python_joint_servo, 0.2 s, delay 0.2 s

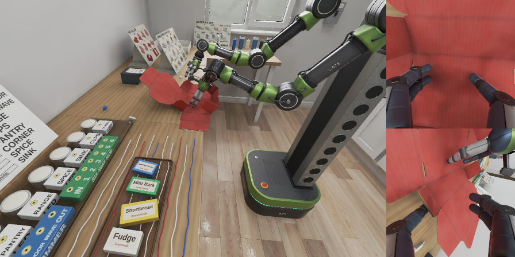R joints 6 35 70 17 -87 -85, 739 -135 84, 30 81 -50, -13 55 82, 71, tips 0 -45 145, 12 43 147, -12 43 147. L joints -16 24 82 29 -75 94, 688 16 24, 46 7 -88, -3 -100 -9, 70, tips 0 44 146, 12 -43 147, -12 -43 147. Torso joints 550. Base. Camera 637 887 506, 4 -79 -62, -100 -8 4
right.servo_j([0.097, 0.603, 1.221, 0.302, -1.523, -1.490])
right.gripper.move(0.071)
right.move_thumb(0.000, -0.045, 0.145)
right.move_index(0.012, 0.043, 0.147)
right.move_middle(-0.012, 0.043, 0.147)
left.servo_j([-0.286, 0.427, 1.436, 0.509, -1.315, 1.638])
left.gripper.move(0.070)
left.move_thumb(0.000, 0.044, 0.146)
left.move_index(0.012, -0.043, 0.147)
left.move_middle(-0.012, -0.043, 0.147)
torso.move(0.550)
base.move(0.000, 0.000, 0.000)

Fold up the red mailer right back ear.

right.servo_j([0.006, 0.596, 1.241, 0.293, -1.508, -1.405])
right.gripper.move(0.070)
right.move_thumb(0.000, -0.043, 0.145)
right.move_index(0.012, 0.043, 0.146)
right.move_middle(-0.012, 0.043, 0.146)
left.servo_j([-0.299, 0.434, 1.395, 0.475, -1.305, 1.639])
left.gripper.move(0.082)
left.move_thumb(0.000, 0.056, 0.146)
left.move_index(0.012, -0.043, 0.146)
left.move_middle(-0.012, -0.043, 0.146)
torso.move(0.549)
